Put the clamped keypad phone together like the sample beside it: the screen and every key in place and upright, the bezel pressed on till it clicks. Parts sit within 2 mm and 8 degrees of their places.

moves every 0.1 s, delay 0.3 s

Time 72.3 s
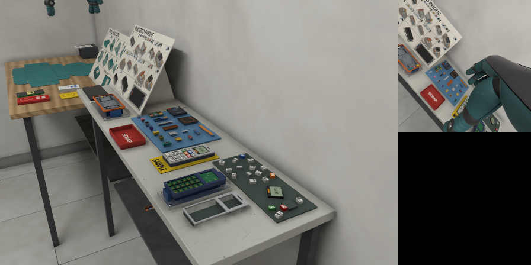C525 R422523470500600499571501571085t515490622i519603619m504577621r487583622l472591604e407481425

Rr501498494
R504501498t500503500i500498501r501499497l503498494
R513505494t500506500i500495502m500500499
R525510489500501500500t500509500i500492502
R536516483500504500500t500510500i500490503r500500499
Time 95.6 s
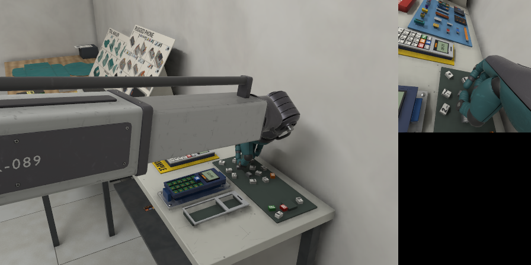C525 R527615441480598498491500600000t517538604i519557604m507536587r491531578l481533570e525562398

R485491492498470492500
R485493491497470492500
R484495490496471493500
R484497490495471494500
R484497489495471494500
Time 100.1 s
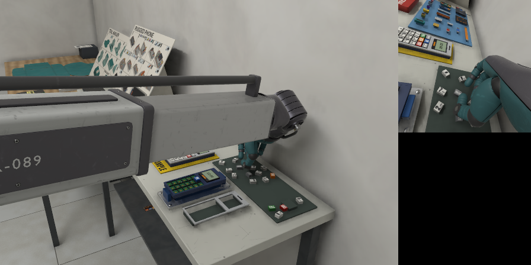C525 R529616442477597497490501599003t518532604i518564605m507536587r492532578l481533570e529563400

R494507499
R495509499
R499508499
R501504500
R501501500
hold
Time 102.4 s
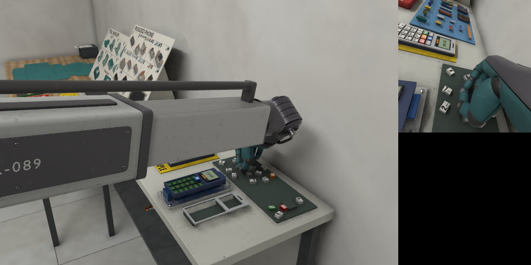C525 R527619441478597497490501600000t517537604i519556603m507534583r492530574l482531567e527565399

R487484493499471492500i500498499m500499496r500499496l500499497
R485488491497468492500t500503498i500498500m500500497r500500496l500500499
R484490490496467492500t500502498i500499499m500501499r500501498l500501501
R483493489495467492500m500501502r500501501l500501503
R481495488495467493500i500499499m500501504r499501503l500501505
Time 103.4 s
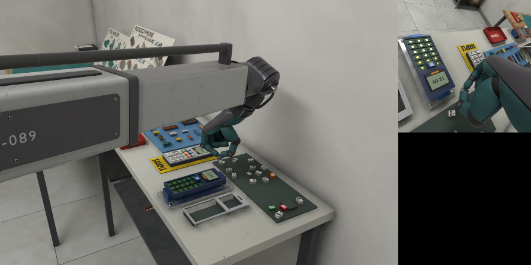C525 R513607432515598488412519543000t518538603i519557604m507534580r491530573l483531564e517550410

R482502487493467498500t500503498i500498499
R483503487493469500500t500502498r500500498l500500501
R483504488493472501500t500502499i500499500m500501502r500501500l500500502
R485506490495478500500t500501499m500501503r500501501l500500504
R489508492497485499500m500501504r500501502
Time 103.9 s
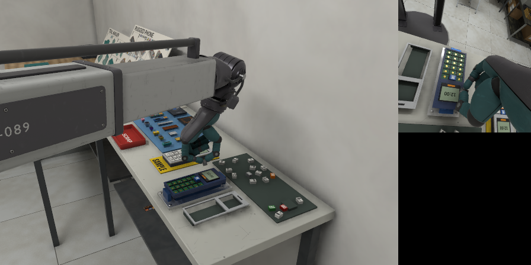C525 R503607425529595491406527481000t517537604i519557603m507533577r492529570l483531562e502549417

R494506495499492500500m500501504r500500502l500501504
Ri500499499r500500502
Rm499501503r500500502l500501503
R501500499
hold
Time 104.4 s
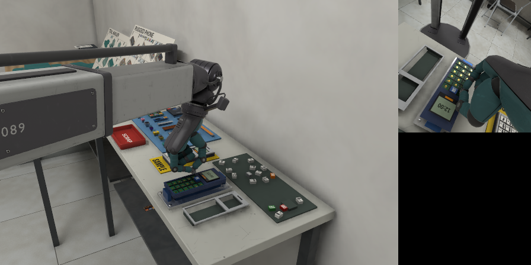C525 R497610421531595496416525452000t517538604i519557604m507534582r492530574l482531566e490552419

hold
Ri500498499m500500499r500500499l501500500
R501500499r500500498
Rm500500498l501500499
Rr500500498
hold
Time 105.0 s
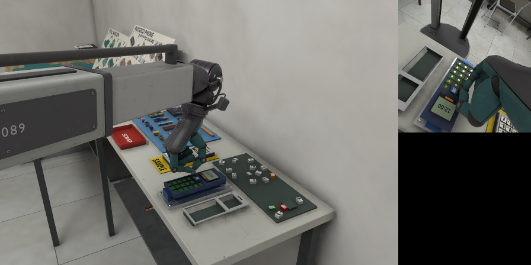C525 R497610420531595495416525452000t517538604i519557604m506535584r492530576l482532568e490552419

hold
R503502500499502504500
R505505501498504507500
R504506501499503505500
R501505500
R500504500
R501503500
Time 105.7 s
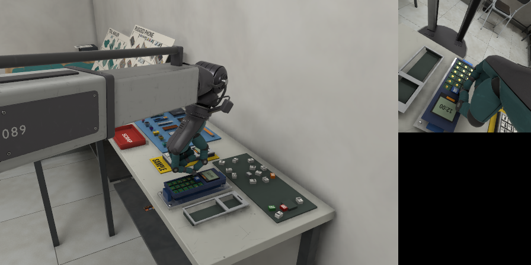C525 R498611420526596493413520455000t517538604i519557604m506535582r492531574l482532566e494554419

R501502499
R500502498
R500501498
hold
hold
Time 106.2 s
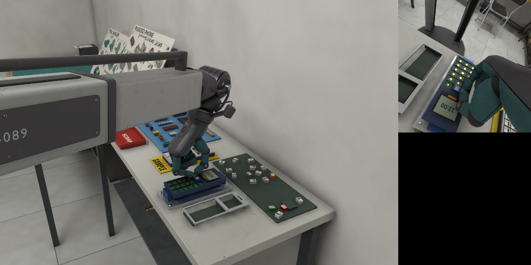C525 R498613420524597493413519455000t517538604i519557604m506535582r492531574l482532566e495556419

Ri500499500
Rt501500500i500499500r500500499
Rt500499500i500501500r500500499
Rr500500501
Rt500498500i500502500r500500501
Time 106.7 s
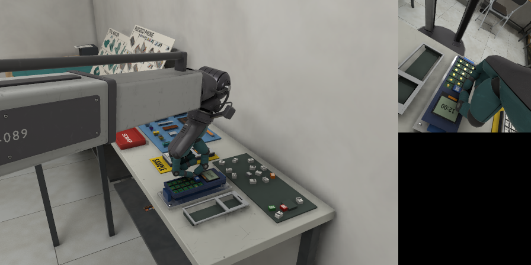C525 R498613420525597493413519455000t517537604i519557604m506535582r492531574l482532566e494556419

Rt500498500i500502500r499500500
Rt500498500i500503501r500500499
Rt500499500i499503501m500501502r500500501l500500502
R502497500t500501500m500501503r500500502
R504493500t500501500
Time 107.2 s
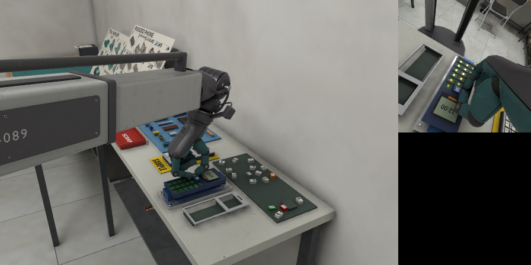C525 R497613420524597493413519455000t517535604i519558604m506535582r492531575l483532567e494556419

R506492501500504501500m500501502r499501502l500501502
R509493503500511501500m500500502l500501502
R512495503501519500500l500501502
R512496503502526500500
R512497503503531500500
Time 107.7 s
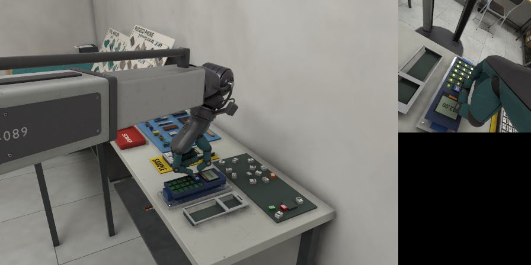C525 R499611421523597491410518460000t517535604i518561605m506536585r491531577l482532569e496554419

R513498503505533499500
R513498503505534499500
R513498503505534500500
R513499503505534501500
R513499503504534502500
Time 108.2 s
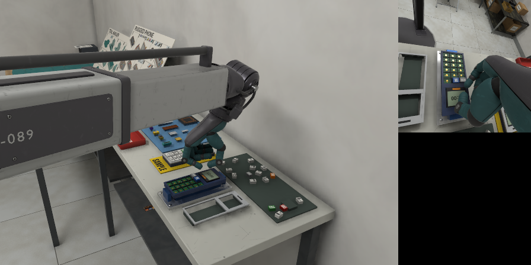C525 R505609423518597485403520513000t517535604i518561605m506536586r491532578l482532570e507552412

R513499503504534502500
R514500503503535502500
R514500503502535503500
R514500502501534504500
R513501502500534504500
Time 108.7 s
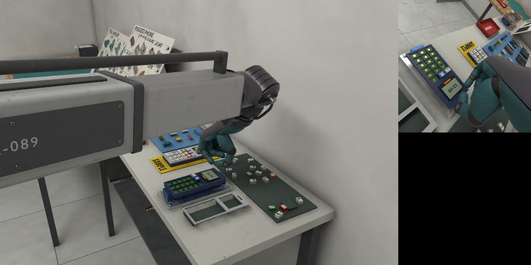C525 R512608425504599483432515571000t517535604i518561605m506536586r491532578l482532570e514551399

R513501503500534503500
R513500503500534502500
R513501502501535501500
R512501502502535499500
R511501502502534499500
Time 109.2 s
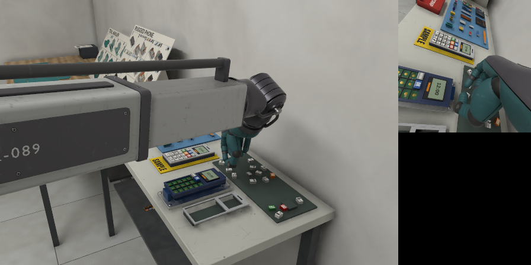C525 R518608427486598486489512599000t517535604i518561605m506536586r491532578l482532570e515552390

R512501502501534499500
R512501502501534498500
R511501502501534498500
R511502503501535498500
R511503503501535498500
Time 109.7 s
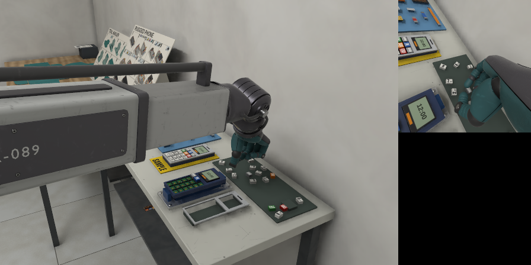C525 R525609428480598500553511584000t517535604i518561605m506536586r491532578l482532570e507553386

R510503503501534498500
R511503502500534498500
R510504503500534499500
R510505503500535499500
R510505503499535498500
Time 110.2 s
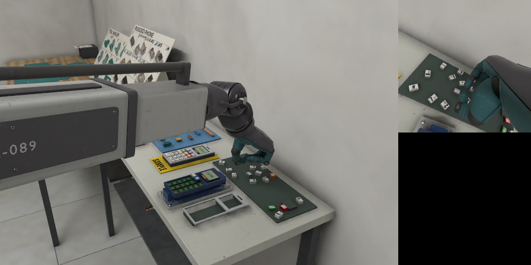C525 R531610430486598513594509534000t517535604i518561605m506536586r491532578l482532570e498554391

R509507503499533498500
R507509503499531499500
R506510502499525499500
R504510501499518499500
R502508501499511500500
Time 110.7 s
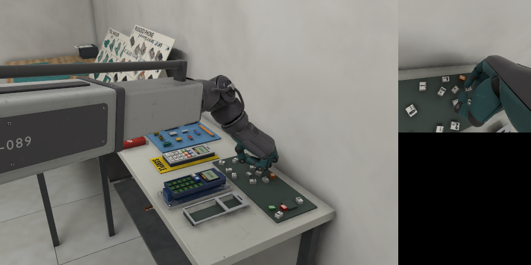C525 R536613432498598519595507470000t517535604i518561605m506536586r491532578l482532570e495557406

R501504500499505500500
hold
hold
hold
R503504504t500496500i500503500
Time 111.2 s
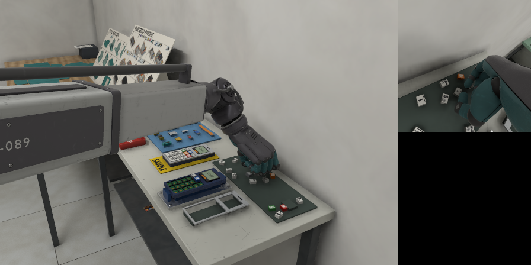C525 R538617432504598517585506447000t517535604i518561605m506536586r491532578l482532570e496561415

R504508507t500494500i499505501
R503509505500501500500t500495500
R502507501
R501504500i500501500
hold
hold
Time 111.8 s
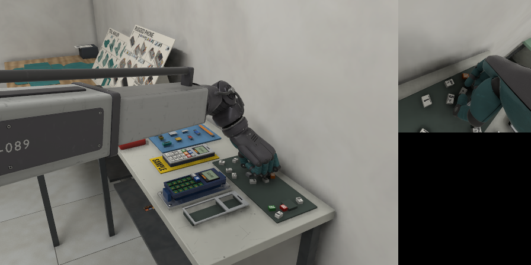C525 R539620434504598517585506447005t517530604i518565605m506536586r491532578l482532570e497564418

hold
Rt500504500i500496499
Rt500505500i501495499
hold
Ri501497500
Ri500498500
Rt501504497i501493496m500500499r500499498l501500499
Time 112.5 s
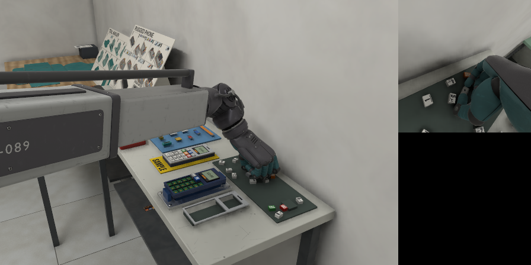C525 R539621434504598517585506447001t518533604i518562605m506536586r491532578l482532570e497565418

Rt501511493i502487491m500498496r500499496l501499497
Rt502514491i503485489l501499496
Rt501511493i502490494m500498496r500499496l502499496
Rt501512494i502490496m500498496r500499496l502500496
R501499499t500510495i501492497m500499496r500499496l501500496
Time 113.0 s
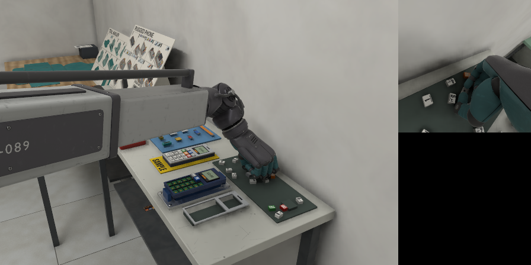C525 R539621434504598517585506447000t518534604i519558602m506535584r491531576l482532568e497565418

R501495499t500508495i501493497m500499496r500499496l501499496
R497488498500502501500t499506496i500496498m500499496r500499496l500499496
R490479496500506503500t499504496i500497499m500499496r500499496l500500496
R480477492499509504500t499503497i500498500m500499496r500499496l500500498
R468480487499510504500t499502497i500499500m500500498r500500496l500500501
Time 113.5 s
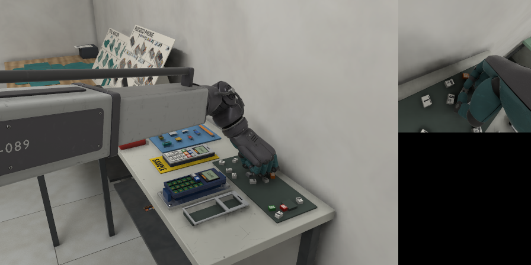C525 R539619434504598517584506447000t518535605i519558603m506533578r491530571l483531561e497564417

R459486484499510503500t500501498i500499500m500501501r500501499l500500503
R456490483499510503500m500502503r500501501l500500505
R455495483499510504500t500500498m500502505r500501503l500501506
R454498483499510505500i500499499m500502505r500500503l500501506
R455499482499510505500t500500499m500501505r500500503l500501505
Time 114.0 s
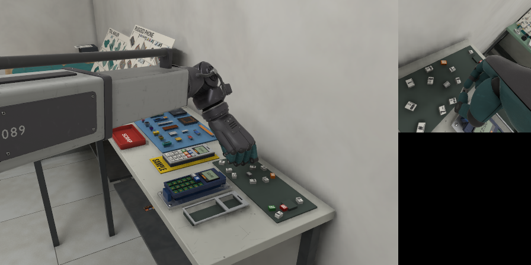C525 R522609428501599516573510433000t518535605i519559604m507532575r491529568l483531560e488553416

R455500482499509505500m500501504r500500502
R456503483499509505500t500503499i501497499m500500501
R459505484500510505500t500505498i501495498m500499497r500499496l501500498
R467506487500510505500t500505497m500499496l501500496
R479507491500510505500m500499496
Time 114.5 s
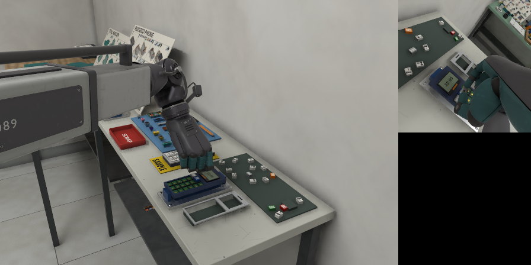C525 R496607418497599515559514421000t518534604i519560604m507535582r492530574l482531566e469550409

R489507495500508504500t500503498i500497499m500499496r500499496l501500497
Ri500498499r500500497l501500499
Rt500502498i500499500m500501500r500501499l501500501
Rm500501503r500501501l500500503
Rt500501498m500501504r500501503l500500505
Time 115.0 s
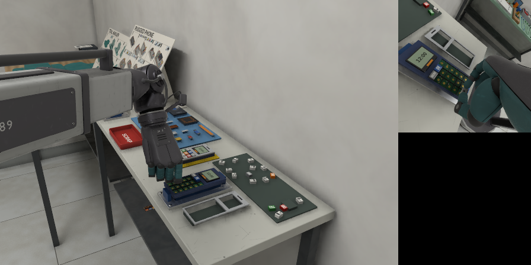C525 R483611413493598516544518412000t518535605i519559604m507533577r492529570l483531561e461552405

R501501500498500499500m500501505r500501503l500500505
R501503500494499498500t500500499m500501504r499501503l500501504
R501504500494499498500m500501504l500501503
R502504500497500499500r500500501l500501503
R501504499499500500500r500500501
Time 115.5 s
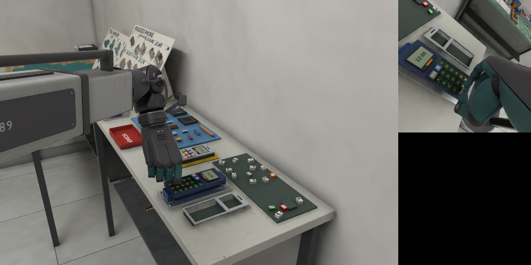C525 R483611413494599513544515412000t518535604i519559605m507534581r492530573l483531565e461552406

R501504499m499501502
R502504500
R502502502
R502501502l500500501
hold
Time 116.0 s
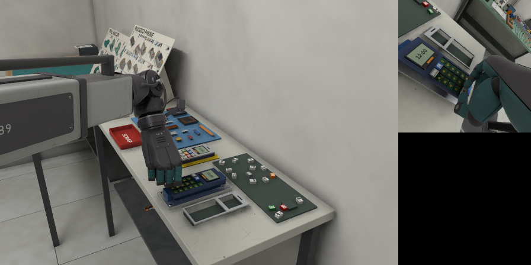C525 R483613413495599509545510411000t518534605i519559605m506535584r492531576l482532568e460555408

hold
Ri500499499r500500501
Ri500499500r500500501
Rt500499500i500501500r500500499l500500499
Rr500500499l500500499
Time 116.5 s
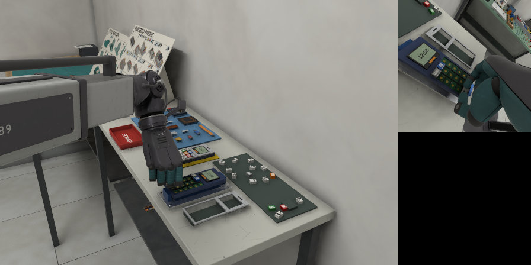C525 R483614413495599509545510411000t518534604i519559605m506536585r491531576l482532568e460556409

Rt500498500i500501500
Rt500498500i500501500
Rt500497500i499503501
Rt500499500
Ri499503501
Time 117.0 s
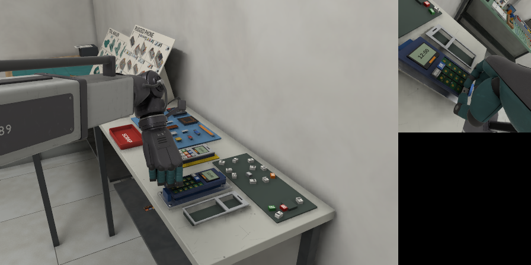C525 R483614413495599509545510411000t518533604i519561605m506536585r491531576l482532568e460556409

R503496499
R508493499
R519491497501501498500r500500501l500500501
R531491496502502495500m500500501l500501502
R544493494502502494500l501501503
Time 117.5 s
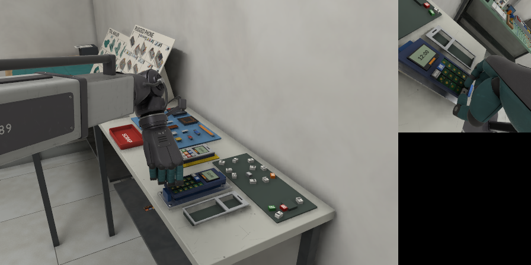C525 R484612413495599509545510411003t518532604i518563605m506536585r491531576l482532568e461555409

R555496493502501493500i500500499r500500501
R560497493502501493500m500500501
R561498493502502493500l500500501
R561500492503502493500
R560502492503502493500
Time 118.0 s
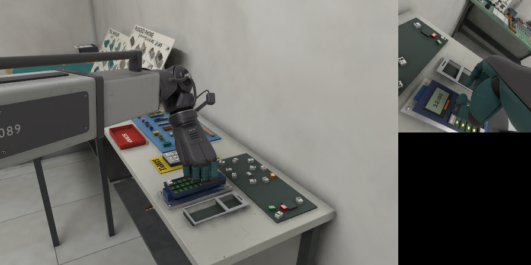C525 R507609411505599512544509410003t518532604i518564605m506536586r492531578l482532570e474553407

R560504493502502492500
R559507493502502492500
R552510494502502493500
R541513495502501493500
R526514496502501492500
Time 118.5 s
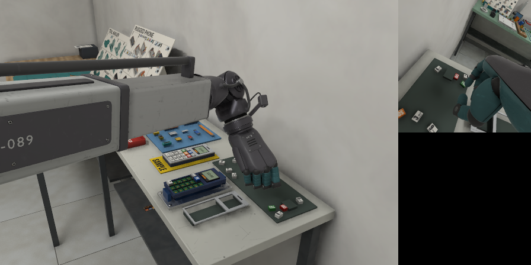C525 R540610407517597516541508409003t518532604i518564605m506536587r492531578l482532570e499555404

R513514498502502493500
R505509500502501496500
R501503500501500498500
hold
hold
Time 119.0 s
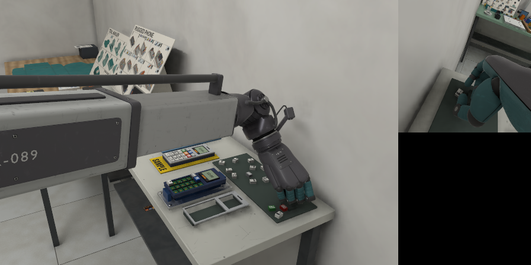C525 R557617405529594519539507408003t518532604i518564605m506536587r492531578l482532570e512563402

hold
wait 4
R504504502500501500500t500498500i500502501
R507509503
R506510502
R502507500
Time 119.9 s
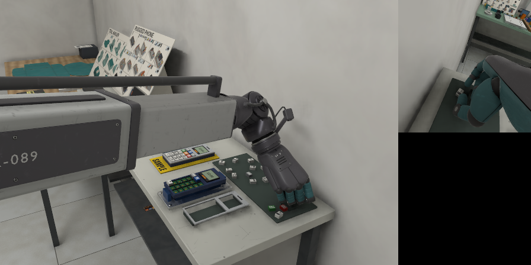C525 R557617405530593520539507408003t518532604i518564605m506536587r492531578l482532570e511564402

R500504499
hold
R501500500
hold
Rt500502500i500498499
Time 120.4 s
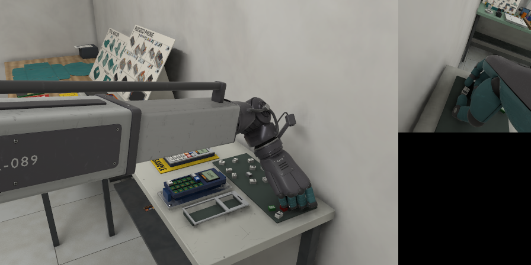C525 R558621406530593519538507408006t518530604i518565605m506536587r492531578l482532570e513567403

Rt500505500i501495499
hold
Rt500504500i500496499
hold
Rt500500498i500496498
Rt501507495i502490494m500499497r500499496l501500497
Rt501513492i503486491m500498496l502499496
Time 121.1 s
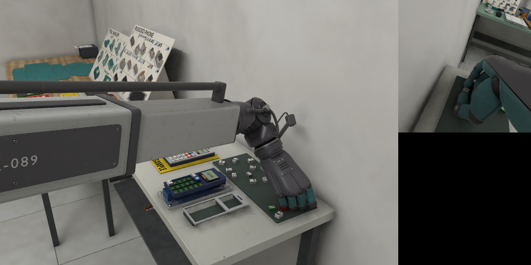C525 R558621406530593519538507408000t518534604i519561605m506536587r492531578l482532570e513567403

Rt501512494i502489494m500498496r500499496
Rt501512494m500498496r500499496l502500496
Rt501510494i502491496m500498496r500499496l501499496
R501498500t500508495i501493497m501499496r500499496
R499493500500500501500t500505496i501495498m501499496r500499496l501499496
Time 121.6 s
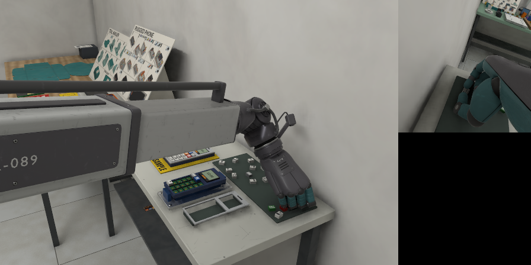C525 R558620406530593519538507408000t518534604i519558603m506534583r492530575l483531567e513567403

R493484500500499503500t499504497i500497499m500499496r500499496l501500496
R484477500500498505500t499502497i500498499m500499496r500499496l501500498
R468478501500497506500i500499499m500500498r500500497l500501500
R455483502499497506500t500501498i500499500m500501500r500501499l500501503
R449488503499497506500t500500498m500502503r500501501l500501504
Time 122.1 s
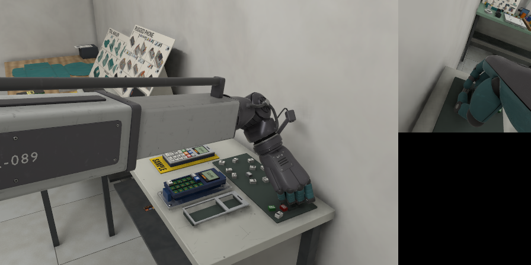C525 R557617406528594520539507408000t518535605i519558604m507532577r492529570l484530561e512563403

R447493503500497506500m500502504r499501503l500501505
R446496503500497506500t500500499m500502505r499501503l500501505
R447498503499497507500r500501503
R447500503499497507500t500502499i500497499r500501500
R447502503499497507500i500497498m500500499r500500498l500500501
